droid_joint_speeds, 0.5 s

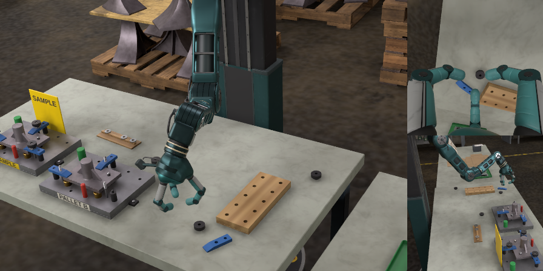R joints -26 27 88 -22 -82 -148, 542 183 96, 0 0 -100, -99 16 0, 41, tips 0 -29 136, 25 15 136, -25 14 136. Torso joints 751. Base. Camera 1514 1020 1080, -68 -51 -52, -56 82 -8

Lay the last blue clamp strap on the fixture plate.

[-0.32, 0.25, -0.63, 0.01, 0.36, 0.07, 0.72, 0.000, 0.000, 0.000, 0.000, 0.000, 0.000, 0.000, 0.000, 0.000, 0.000, 0.000, 0.000, 0.000]
